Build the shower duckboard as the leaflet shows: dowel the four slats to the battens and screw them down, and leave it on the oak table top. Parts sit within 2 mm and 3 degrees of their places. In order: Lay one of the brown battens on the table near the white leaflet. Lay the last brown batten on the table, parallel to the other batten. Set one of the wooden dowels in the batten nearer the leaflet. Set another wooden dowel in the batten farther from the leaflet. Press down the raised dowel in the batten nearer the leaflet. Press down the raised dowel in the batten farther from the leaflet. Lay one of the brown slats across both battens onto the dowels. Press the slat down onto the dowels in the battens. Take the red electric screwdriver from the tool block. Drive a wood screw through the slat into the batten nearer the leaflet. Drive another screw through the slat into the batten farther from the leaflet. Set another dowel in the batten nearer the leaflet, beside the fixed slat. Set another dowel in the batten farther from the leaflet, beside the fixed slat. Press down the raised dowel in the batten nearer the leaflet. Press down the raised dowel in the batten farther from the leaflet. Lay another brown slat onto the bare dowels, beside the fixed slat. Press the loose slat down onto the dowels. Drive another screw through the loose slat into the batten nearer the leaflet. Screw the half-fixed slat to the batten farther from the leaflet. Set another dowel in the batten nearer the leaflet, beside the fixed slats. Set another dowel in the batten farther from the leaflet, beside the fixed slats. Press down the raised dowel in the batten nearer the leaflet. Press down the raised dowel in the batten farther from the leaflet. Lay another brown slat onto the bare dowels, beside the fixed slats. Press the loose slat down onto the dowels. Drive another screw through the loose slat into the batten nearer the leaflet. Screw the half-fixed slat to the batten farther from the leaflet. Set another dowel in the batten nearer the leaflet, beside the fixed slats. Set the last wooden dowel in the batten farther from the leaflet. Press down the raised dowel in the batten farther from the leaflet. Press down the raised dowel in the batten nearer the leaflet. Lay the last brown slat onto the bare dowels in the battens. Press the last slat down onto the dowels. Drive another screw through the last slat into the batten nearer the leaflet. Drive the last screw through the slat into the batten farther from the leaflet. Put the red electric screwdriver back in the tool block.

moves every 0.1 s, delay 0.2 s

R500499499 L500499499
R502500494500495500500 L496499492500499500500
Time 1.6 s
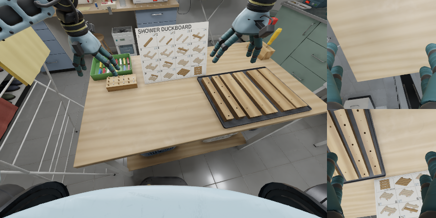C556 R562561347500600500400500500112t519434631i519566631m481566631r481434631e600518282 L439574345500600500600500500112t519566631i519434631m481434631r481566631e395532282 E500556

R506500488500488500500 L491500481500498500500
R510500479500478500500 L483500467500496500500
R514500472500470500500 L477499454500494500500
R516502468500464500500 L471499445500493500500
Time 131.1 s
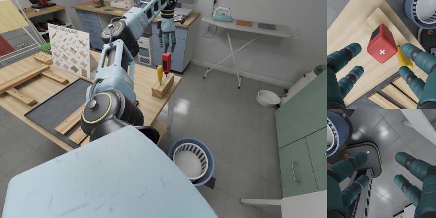C551 R614601205500600500533500406036t519474631i519526631m481526631r481474631e584548134 L505577414499600500532501405052t519534631i519466631m481466631r481534631e465543352 E560552

L499547499
L499545499
L499536499
L499526498
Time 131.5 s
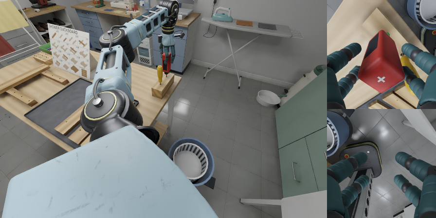C551 R614601205500600500533500406036t519474631i519526631m481526631r481474631e584548134 L505593414499600500532501405052t519534631i519466631m481466631r481534631e462548351 E560552

L499515498500500499500
hold
L499501499
hold
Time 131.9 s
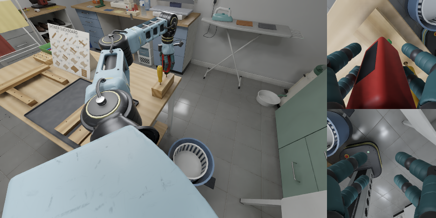C551 R614601205500600500533500406036t519474631i519526631m481526631r481474631e584548134 L505601413499600500532500405052t519534631i519466631m481466631r481534631e460550351 E560552

hold
Lt500495500i500505500m500505500r500495500
hold
Lt500495500i500505500m500505500r500495500
Lt500495500i500505500m500505500r500495500
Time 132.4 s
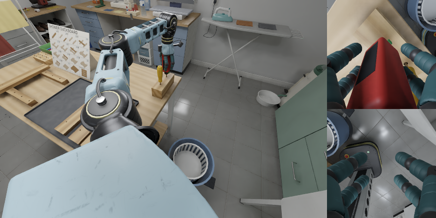C551 R614601205500600500533500406036t519474631i519526631m481526631r481474631e584548134 L505601413500600500532500405046t519530631i519469631m481469631r481531631e460550351 E560552

Lt500495500i500505500m500505500r500495500
Lt500495500i500505500m500505500r500495500
Lt500495500i500505500m500505500r500495500
Lt500495500i500505500m500505500r500495500
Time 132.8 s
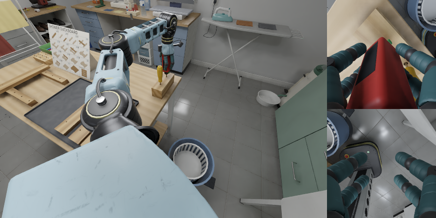C551 R614601205500600500533500406036t519474631i519526631m481526631r481474631e584548134 L505601413500600500532500405034t519525631i519474631m481474631r481526631e460550351 E560552

Lt500495500i500505500m500505500r500495500
Lt500498500i500505500m500505500r500495500
Lt500501500i500505500m500501500r500498500
Lt500493498i500510497m500511497r500490497
Lt500478490i500530485m500531485r500469485
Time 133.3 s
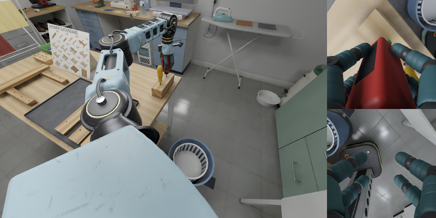C551 R614601205500600500533500406036t519474631i519526631m481526631r481474631e584548134 L505601413500600500532500405025t519520631i519479631m481479632r481521631e460550351 E560552

Lt500467482i500543470m500545470r500454469
Lt500466479i500546464m500547464r500453463
Lt499468481r500454464
Lm500546464
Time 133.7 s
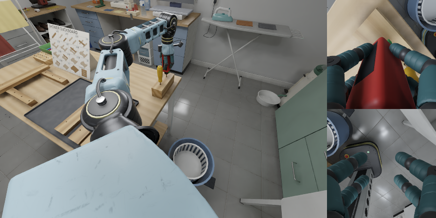C551 R614601205500600500533500406036t519474631i519526631m481526631r481474631e584548134 L505601413499600500532500405018t519516629i519482630m481482631r481518630e460550351 E560552

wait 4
L500497498
hold
L501497498
hold
L500497498
hold
L500495498
L500485498
L500473497
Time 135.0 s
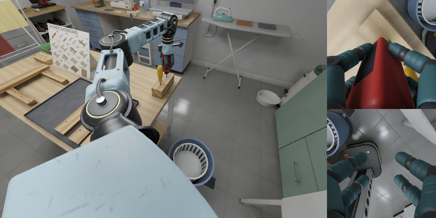C551 R614601204500600500533500406036t519474631i519526631m481526631r481474631e584548134 L505601413499600500532500405017t520516629i519483630m481482630r481517630e461550351 E560552

L500463497
L501458497
L503457496500499500500t499470482
L509459493500496500500
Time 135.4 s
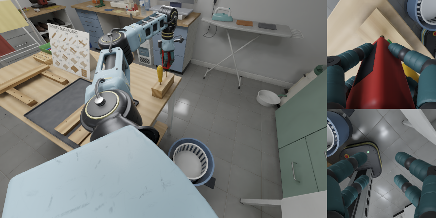C551 R614601204500600500533500406036t519474631i519526631m481526631r481474631e584548133 L505594413499600500532501405017t520516629i519483630m481482630r481517630e461548351 E560552

L526470483500485500500
L543481473500473501500
L556491465501466501500
L560496462501464501500e524494501
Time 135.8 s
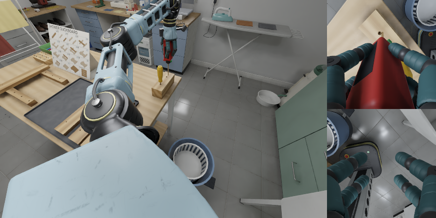C551 R614601204500600500533500406036t519474631i519526631m481526631r481474631e584548134 L509581411500600500538500407017t520516629i519483630m481482630r481517630e465545351 E560552

L555498464501467501500
L547498469500471501500
L534498477500478500500
L524499484500485500500t498470483i501546463m501546463r501455464
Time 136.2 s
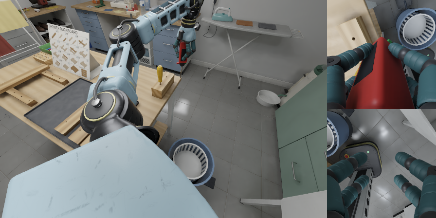C551 R614601205500600500533500406036t519474631i519526631m481526631r481474631e583548134 L530579398497600501575503434017t520516629i519483630m481482630r481517630e474543352 E560552

L512499491500492499500
L505498495
hold
L499498498500500500500
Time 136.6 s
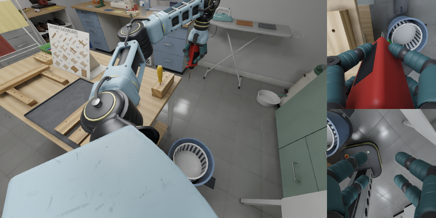C551 R614601204500600500533500406036t519474631i519526631m481526631r481474631e583548134 L539579394497600500585503447017t519516629i519483630m481482630r481517630e478543352 E560552

hold
B499500500
B492498501
B480494502
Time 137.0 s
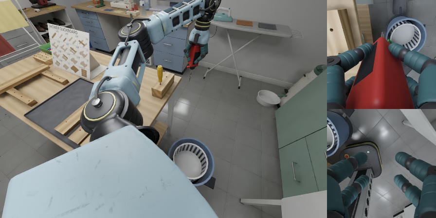C551 R614601204500600500533500406036t519474631i519526631m481526631r481474631e583548134 L539579393497600500585503448017t519516629i519483630m481482630r481517630e478543352 E560552

B466490503
B454486505
B447484506
B445483506
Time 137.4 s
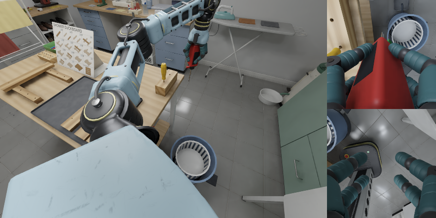C552 R613601204500600500533500406036t519474631i519526631m481526631r481474631e581548132 L538579392497600500585503448017t519516629i519483630m481482630r481517630e476543351 E560552

B447484505
Li501545463m501546463r501455464 B453486504
Li501545463m501546462r501455464 B463490503
Li501545463m501546462r501455464 B477494503
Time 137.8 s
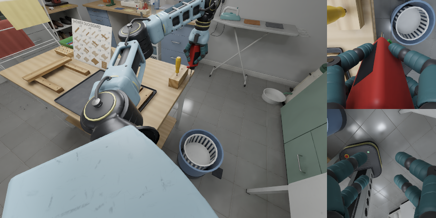C551 R614601205500600500533500406036t519474631i519526631m481526631r481474631e586549136 L539578393497600500585503448017t519516629i519483630m481482630r481517630e481543355 E560552

L500500502i501545464m501546463r501455464 B490498502
Li501545464m501546463r501455464 B492504502
Li501545464m501546463r501455464 B483513503
Lt498470484i501545464m501546463r501455464 B470521505
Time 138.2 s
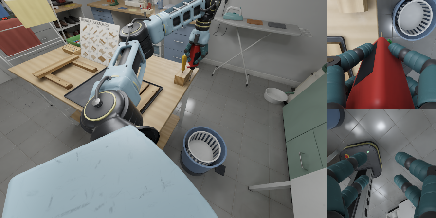C551 R614601205500600500533500406036t519474631i519526631m481526631r481474631e583548135 L539579394497600500585503448017t519516629i519483630m481482630r481518630e478543353 E560552

Li501545464m501546463r501455464 B460528507
Li501545464m501546463r501455464 B454532509
Lt499470483i501545464m501546463r501455464 B452533509
Li501545464m501546463r501455464 B453532509
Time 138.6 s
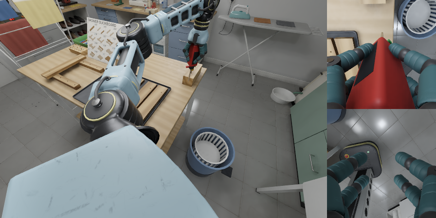C551 R612601204500600500533500406036t519474631i519526631m481526631r481474631e584549133 L538579393497600500585503448017t519516630i519483630m481482630r481518630e479543352 E560552

Li501545464m501546463r501455464 B458529508
Li501545464m501546463r501454464 B466524507
Li501545464m501546463r501454464 B476517505
Li501545464m501546463r501454464 B487508502
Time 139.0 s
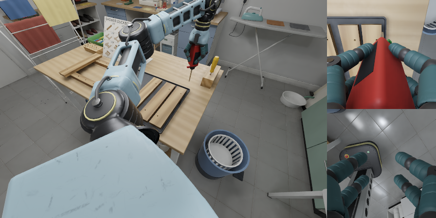C551 R614601204500600500533500406036t519474631i519526631m481526631r481474631e585548134 L539579393497600500585502448017t519516629i519483630m481482630r481518630e480543352 E560552

Li501545464m501546463r502454464 B496503500
Li502545464m502546463r502454464 B499504500
Li502545464m502546463r502454464 B497509500
Li502545464m502546463r502454464 B494514500
